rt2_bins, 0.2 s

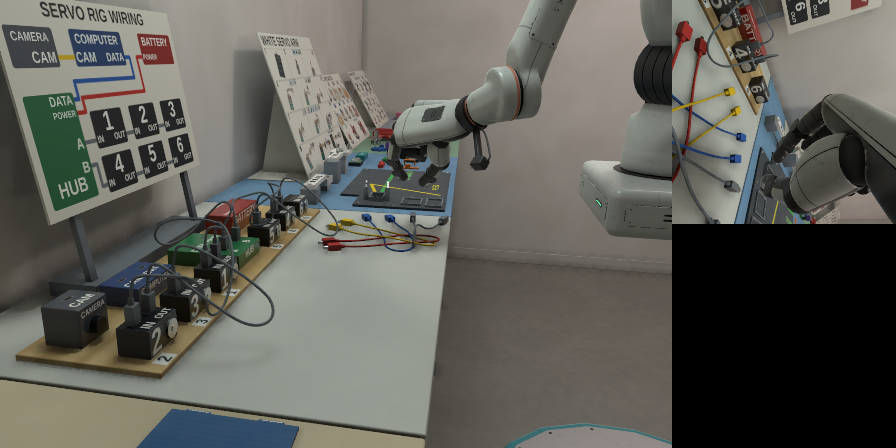R 515 -11 115, 12 -67 -73, 97 -6 22, 4, tips 30 45 177, 30 88 178, 8 53 98, -14 52 85, -30 52 79. Base. Camera 407 1161 344, 22 -94 -28, -97 -23 1

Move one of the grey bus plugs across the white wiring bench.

0 104 124 116 123 146 112 248 128 128 128 128 128 128 128 128 128 128 128 128 128 128 128 128 128 128
